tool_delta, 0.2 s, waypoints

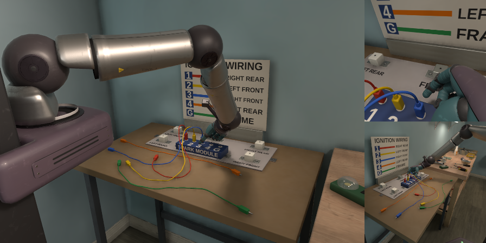R 68 445 1046, -58 74 32, 47 -1 88, 26, tips 15 18 124, 15 75 125, 6 44 74, -10 39 64, -22 39 59. Base. Camera 503, -2 33 94, 100 5 0

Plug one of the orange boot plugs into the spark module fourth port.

R501499494500500500501t500500500i500501500m500500500r500501502l500500500
